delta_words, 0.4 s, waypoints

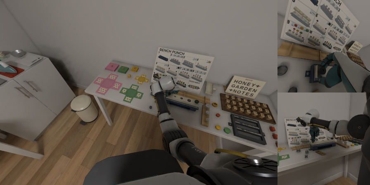R 227 635 514, 0 100 -1, 74 1 67, 33, tips 15 22 124, 24 71 125, 6 71 125, -10 41 62, -21 40 56. Base. Camera 1517, 0 77 64, 100 0 0

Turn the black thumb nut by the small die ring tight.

R right 0 ccw 53 close 1t500500500i500499500m500500500r500500503l500500503 B500500500
